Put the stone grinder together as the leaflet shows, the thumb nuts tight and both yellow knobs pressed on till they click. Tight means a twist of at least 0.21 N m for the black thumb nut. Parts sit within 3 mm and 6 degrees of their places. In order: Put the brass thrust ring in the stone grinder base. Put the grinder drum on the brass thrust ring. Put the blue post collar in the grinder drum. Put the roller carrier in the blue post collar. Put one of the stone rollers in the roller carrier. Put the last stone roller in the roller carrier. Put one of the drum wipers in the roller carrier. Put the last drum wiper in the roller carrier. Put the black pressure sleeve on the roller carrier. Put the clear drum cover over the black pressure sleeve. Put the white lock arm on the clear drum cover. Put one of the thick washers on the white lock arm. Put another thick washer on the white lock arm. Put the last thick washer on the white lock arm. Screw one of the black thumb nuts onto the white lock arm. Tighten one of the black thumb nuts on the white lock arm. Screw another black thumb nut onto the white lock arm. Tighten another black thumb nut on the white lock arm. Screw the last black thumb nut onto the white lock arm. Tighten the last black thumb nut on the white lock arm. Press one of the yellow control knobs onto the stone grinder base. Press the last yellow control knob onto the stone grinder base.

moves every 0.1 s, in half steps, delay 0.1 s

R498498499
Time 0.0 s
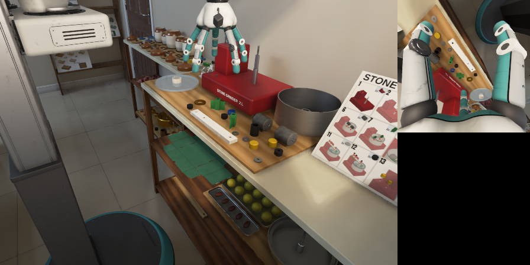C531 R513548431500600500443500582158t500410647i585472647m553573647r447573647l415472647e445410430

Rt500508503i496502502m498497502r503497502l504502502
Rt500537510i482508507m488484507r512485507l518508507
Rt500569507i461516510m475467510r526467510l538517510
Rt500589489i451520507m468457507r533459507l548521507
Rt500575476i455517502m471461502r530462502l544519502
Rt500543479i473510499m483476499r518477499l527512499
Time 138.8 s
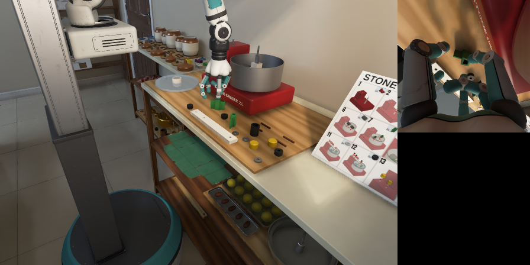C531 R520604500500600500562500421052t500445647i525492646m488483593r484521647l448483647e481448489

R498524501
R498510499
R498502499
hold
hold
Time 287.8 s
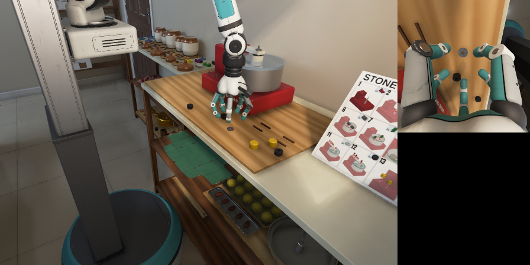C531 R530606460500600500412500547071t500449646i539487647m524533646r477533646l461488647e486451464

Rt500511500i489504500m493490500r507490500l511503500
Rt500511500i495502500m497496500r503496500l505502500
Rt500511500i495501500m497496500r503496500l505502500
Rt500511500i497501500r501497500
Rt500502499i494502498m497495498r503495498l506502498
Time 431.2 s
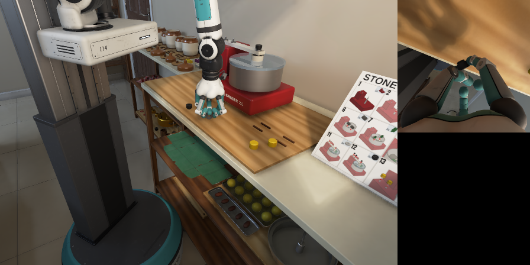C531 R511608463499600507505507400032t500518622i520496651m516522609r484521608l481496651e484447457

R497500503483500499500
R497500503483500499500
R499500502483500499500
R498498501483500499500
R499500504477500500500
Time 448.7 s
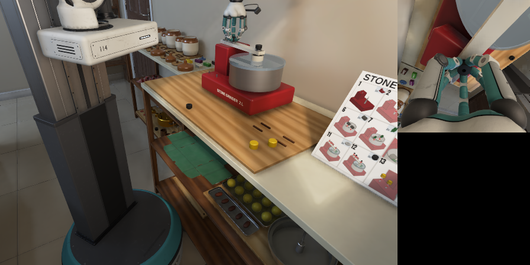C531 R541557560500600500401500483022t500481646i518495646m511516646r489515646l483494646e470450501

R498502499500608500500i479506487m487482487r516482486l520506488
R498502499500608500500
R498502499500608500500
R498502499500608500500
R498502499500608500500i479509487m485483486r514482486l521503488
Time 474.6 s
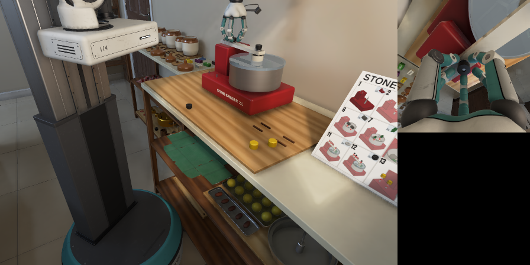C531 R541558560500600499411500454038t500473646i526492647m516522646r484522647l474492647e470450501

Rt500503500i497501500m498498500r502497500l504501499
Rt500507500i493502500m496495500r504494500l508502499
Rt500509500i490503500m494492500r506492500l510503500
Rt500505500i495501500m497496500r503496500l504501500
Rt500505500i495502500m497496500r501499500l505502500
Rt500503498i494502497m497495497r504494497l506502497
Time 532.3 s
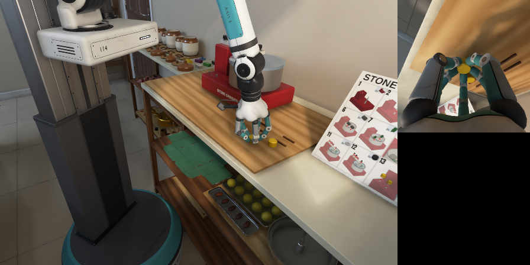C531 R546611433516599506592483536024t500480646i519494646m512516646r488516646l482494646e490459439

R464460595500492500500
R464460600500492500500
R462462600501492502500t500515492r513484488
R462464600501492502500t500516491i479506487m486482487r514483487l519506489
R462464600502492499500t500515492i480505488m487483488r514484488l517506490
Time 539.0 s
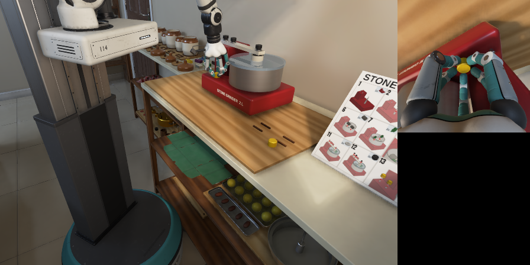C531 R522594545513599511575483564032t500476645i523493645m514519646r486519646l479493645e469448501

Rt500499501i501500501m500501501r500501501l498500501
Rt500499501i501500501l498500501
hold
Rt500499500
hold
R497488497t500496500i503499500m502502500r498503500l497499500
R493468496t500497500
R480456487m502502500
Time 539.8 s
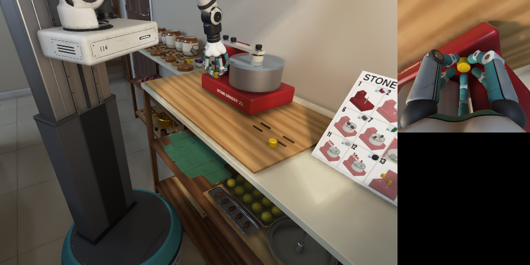C531 R521593545513599511575483564038t500472646i526492646m516522647r484522647l474492646e469448500

R460458476
R449468467
R449480467500502500500
R462490463500504500500
R481498454500508500500
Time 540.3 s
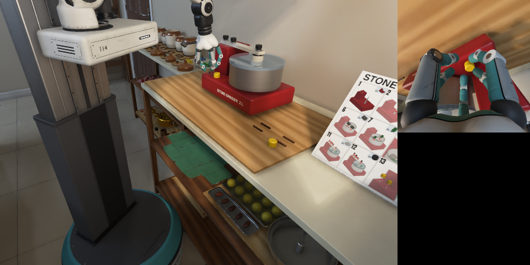C531 R511585538513598511575482563042t500471646i528491646m517523647r483524647l473491646e461438495

R500504442500512500500
R513508430500516500500
R524510416500522500500
R533512403500526500500
R540514399500528500500
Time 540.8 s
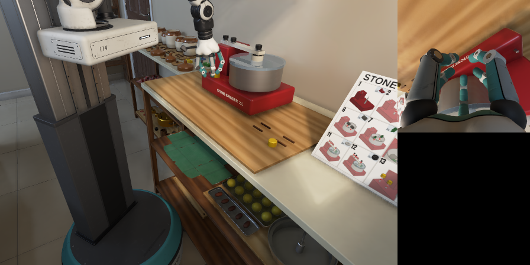C531 R514587520515598510584482551042t500471646i528491646m517523647r483524647l473491646e462435488

R544516398498528501500
R546516398498528501500
R548516399500530500500
R549516401499530498500
R551516400498528499500
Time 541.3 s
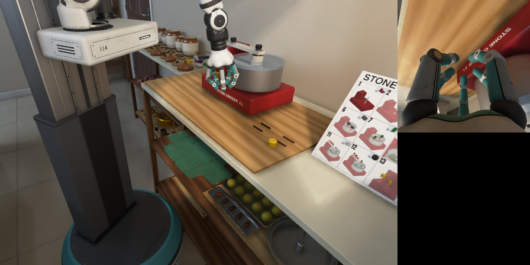C531 R527591493516599506595483527042t500471646i528491646m517523647r483524647l473491646e472438476

R551516400498528499500
R551516402499528498500
R551516402499528498500
R553516402500530500500
R553516402498530501500
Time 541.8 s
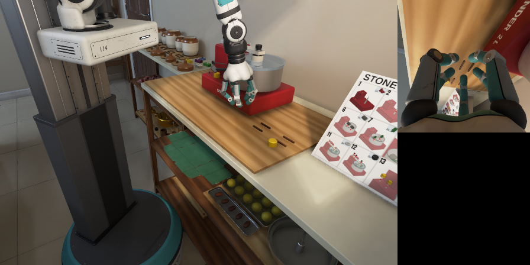C531 R542596466517598501598483501042t500471646i528491646m517523647r483524647l473491646e481444463

R554516404498528499500
R553516406499528498500
R553516406499528498500
R548514414499526498500
R541510426498522499500
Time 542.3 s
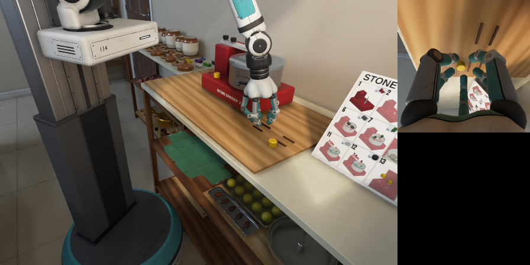C531 R557601441517598496595483475042t500471646i528491646m517523647r483524647l473491646e489454450

R530508444498518499500
R518504462500512500500
R511502478500506500500
hold
hold
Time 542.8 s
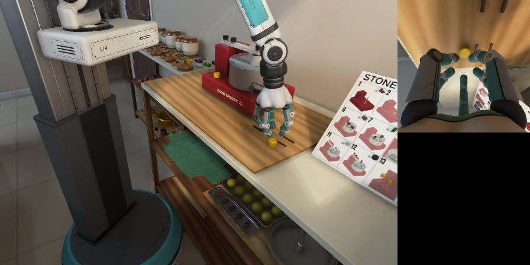C531 R564604429516599494592483464042t500471646i528491646m517523647r483524647l473491646e492461444

hold
hold
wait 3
R502516508500502500500
R504534515
R501546512
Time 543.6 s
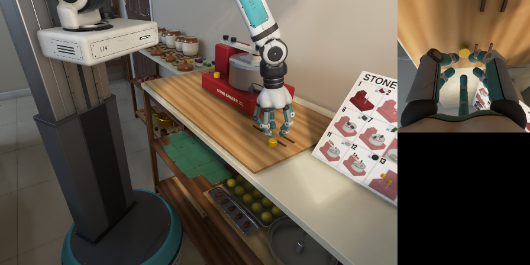C531 R564605430516598494592483464042t500471646i528491646m517523647r483524647l473491646e493462444

R499544504
R498534501
R498522501
hold
hold
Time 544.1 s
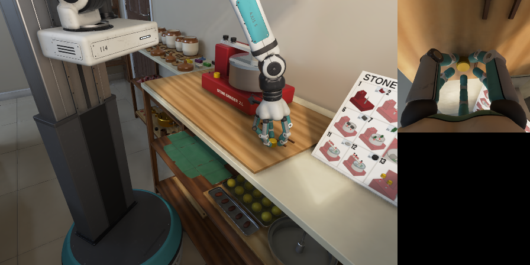C531 R565615432516599493591483463042t500471646i528491646m517523647r483524647l473491646e497470444

R498498499
hold
hold
hold
Rt500503500i497501500m498497500r502497500l503501500
Rt500506500i493502500m495494500r504494500l506502500
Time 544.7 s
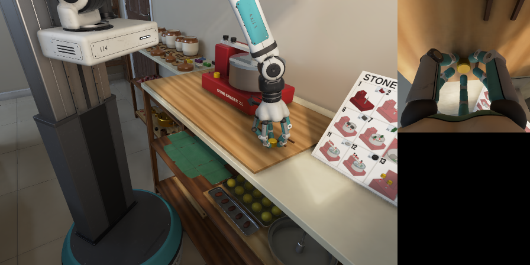C531 R565616432516598493591483464042t500471646i528491646m517523647r483524647l473491646e497470444

Rt500509500i491503500m494492500r506492500l509503500
Rt500505500i495501500m496495500r503496500l505501500
Rt500505500i495501500m497495500r503495500l505502500
Rt500504498i494502497m496494496r504495497l505502497
Rt500512493i483505490m489485489r511485490l516505490
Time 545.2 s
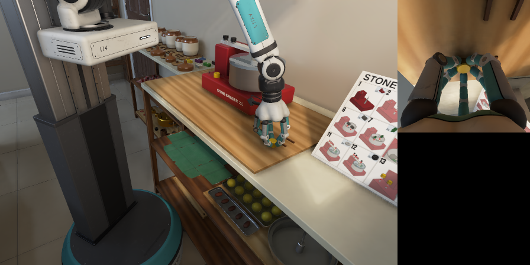C531 R565616432516598493591483464027t500479647i520493647m512517648r487517648l480493647e497470444

Rt500519488i474508482m483477481r517478482l525508483
Rt500521487i473509481m482476480r517477481l527509482
Rt500520488
hold
Rr518479482l525509483
Ri473508482
R498484501
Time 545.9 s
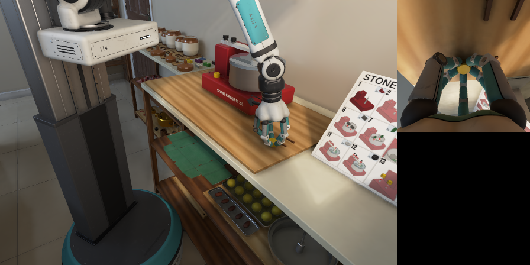C531 R565616432516598493591483464023t500480646i519494646m512516646r488515646l482494645e497470444

R498464501
R498436499
R498414499
R498404501
R497410503
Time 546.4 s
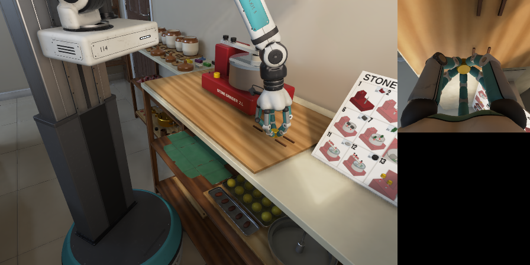C531 R565604432516598493591482463023t500480646i519494646m512516646r488515646l482494645e493461445

R494422508
R492430515500498500500
R488434524500494500500
R483438534500492500500
R478444546500490500500
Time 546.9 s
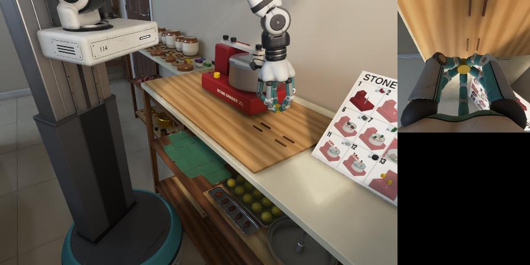C531 R563583435517598494592482466023t500480646i519494646m512516646r488515646l482494645e483447448

R474452555501488502500
R471458566501486502500
R468462578502484499500
R462468588502482499500
R458474595500480500500i473507482r519480482
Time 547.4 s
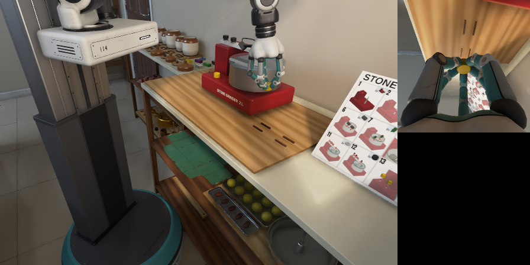C531 R557571452517598496596482477023t500480646i519494646m512516646r488515646l482494645e474437455

R457480599500480500500
R457484599501480502500
R457486599501480502500
R457488599502478499500
R457486599502478499500
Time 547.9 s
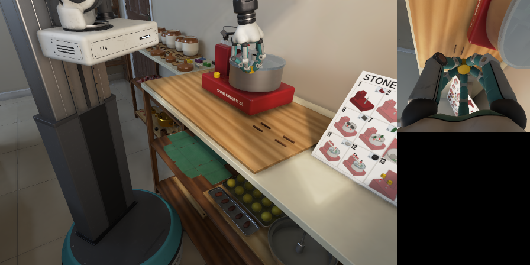C531 R546566478517598498598483495023t500480646i519494646m512516646r489516646l482494645e465431466

R455486600502480501500
R456486602501480502500
R456486602500478500500
R458486601502478499500
R457486599502480499500l525508484
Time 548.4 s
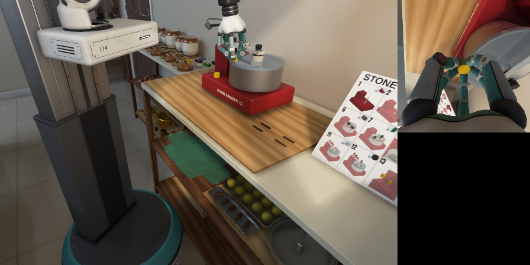C531 R535563506517598502597483514023t500480646i519494646m512516646r489516646l482494645e458428475

R457486599502480501500
R457488599501478502500
R459494599500478500500
R461498596502480499500
R462504588502482501500
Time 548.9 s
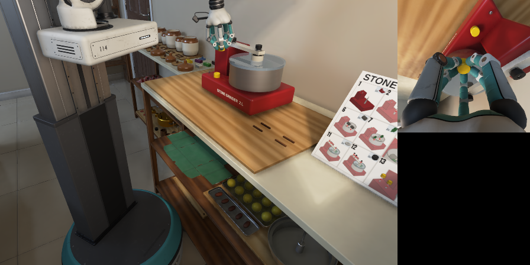C531 R523560533517598505593483533023t500480646i519494646m512515646r489516646l482494645e453429485

R467510576502484501500
R472518564502486499500
R474528555500488500500
R480536545500490500500
R484546533502492499500
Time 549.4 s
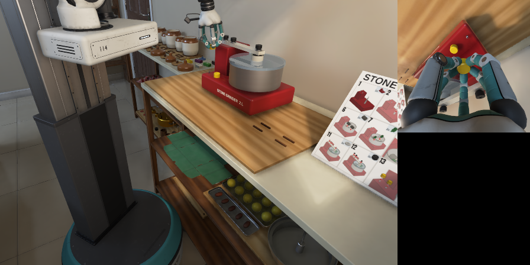C531 R515564554515599508587483546023t500480646i519494646m512515646r489516646l482494645e453433495

R491554519
R494564508
R496568501
R498568499
R499558498
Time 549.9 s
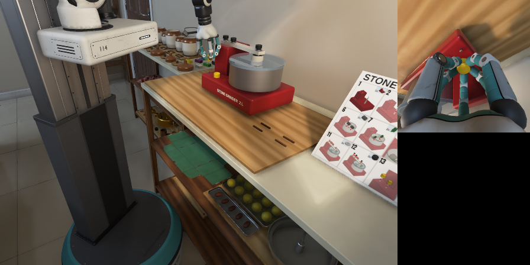C531 R513580559515598509585483549023t500480646i519494646m512515646r489516646l482494645e458442503

R499542498
R499522498
R497506497500498500500
hold
R499498498
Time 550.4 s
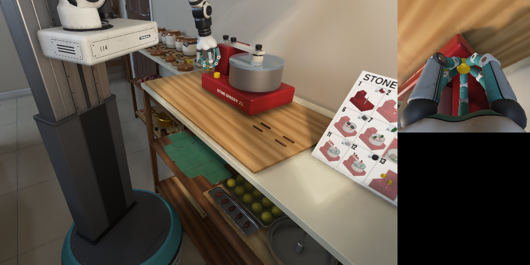C531 R513590559515598509585483549023t500480646i519494646m512515646r489516646l482494645e461447507

hold
hold
hold
Ri472508481m481477480r517479483l524507484
hold
hold
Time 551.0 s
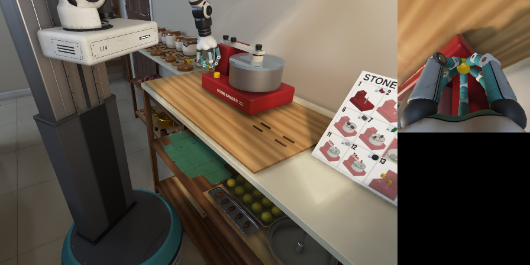C531 R513590559515598509585483550023t500480646i519494646m512516646r489516646l482494645e462447507

R497506497
R497516497
R499518498
R499514498
R498510499
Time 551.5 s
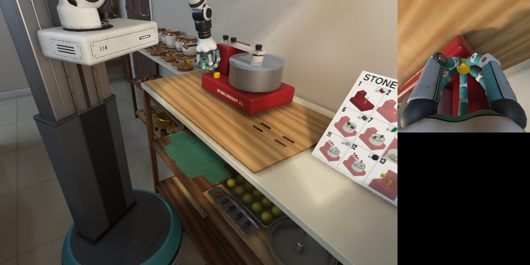C531 R513593559515598509585483550023t500480646i519494646m511516646r488515646l482494645e462449508

hold
hold
Rt501520488r519480483
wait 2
R498502499
R498508499
R498510499
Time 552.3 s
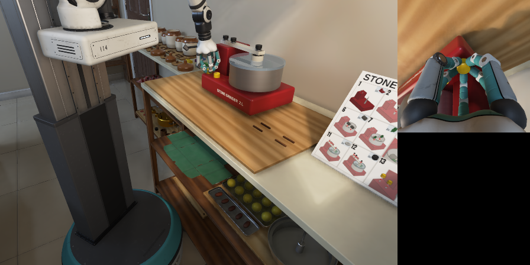C531 R513595559515598509585482550023t500480646i519494646m511516646r488516646l482494645e463450509

R498510499
hold
Rt501519488i473506482l524508484
hold
hold
